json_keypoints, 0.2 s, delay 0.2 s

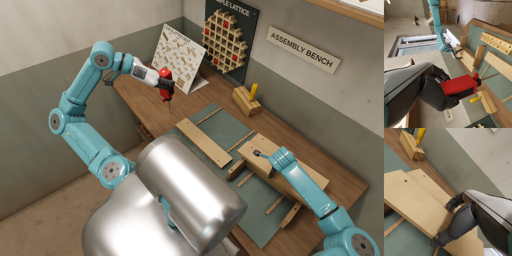R 555 -72 149, 0 0 -100, 100 -5 0, 84, tips 15 -5 125, 23 94 126, 7 94 126. L 379 382 451, 79 5 -62, -7 100 0, 36, tips 16 -21 124, 24 -72 126, 6 -71 125. Base. Camera -25 -134 959, 47 44 -77, 69 -73 0
{"right": {"points": [555.5, -71.8, 269.0, 503.3, -69.1, 149.1, 607.5, -74.2, 149.0], "thumb": [15.2, -5.3, 124.6], "index": [23.4, 94.0, 125.5], "middle": [6.8, 94.0, 125.5]}, "left": {"points": [284.6, 376.1, 525.3, 377.1, 410.2, 451.4, 380.9, 354.6, 451.5], "thumb": [15.6, -21.1, 123.8], "index": [23.6, -72.4, 125.7], "middle": [6.5, -71.2, 125.1]}, "base": [0.0, 0.0, 0.000]}

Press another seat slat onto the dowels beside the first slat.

{"right": {"points": [555.2, -71.9, 269.9, 501.4, -69.3, 150.1, 608.5, -74.6, 149.8], "thumb": [15.0, -4.4, 124.7], "index": [23.5, 98.5, 125.5], "middle": [6.8, 98.6, 125.5]}, "left": {"points": [284.3, 375.9, 525.9, 377.3, 402.3, 452.0, 380.0, 362.1, 452.1], "thumb": [19.6, -57.0, 111.1], "index": [21.4, -51.9, 119.9], "middle": [5.6, -52.9, 117.9]}, "base": [-0.1, 0.0, 0.000]}
